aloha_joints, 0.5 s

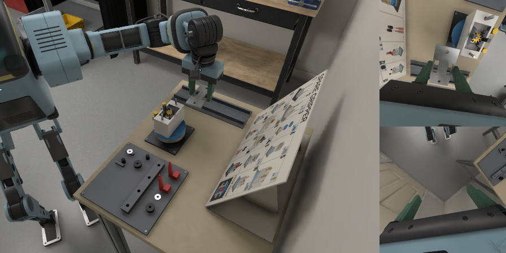R joints 159 18 -86 86 -54 107 -105, 428 -54 1186, 0 0 -100, 0 100 0, 110. L joints -7 86 63 97 -91 116 -54, 364 599 1009, 0 1 -100, -84 -54 0, 49. Torso joints 354. Base. Camera 904 254 1554, -59 34 -74, 47 88 3
[-0.114, 1.507, 1.106, 1.687, -1.580, 2.031, -0.940, 0.45, 2.772, 0.315, -1.497, 1.495, -0.938, 1.866, -1.839, 1.00, 0.354, 0.000, 0.000, 0.000]

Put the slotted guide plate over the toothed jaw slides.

[-0.539, 1.519, 1.552, 1.932, -1.426, 2.027, -0.661, 0.35, 2.772, 0.314, -1.497, 1.495, -0.939, 1.866, -1.839, 1.00, 0.354, 0.000, 0.000, 0.000]
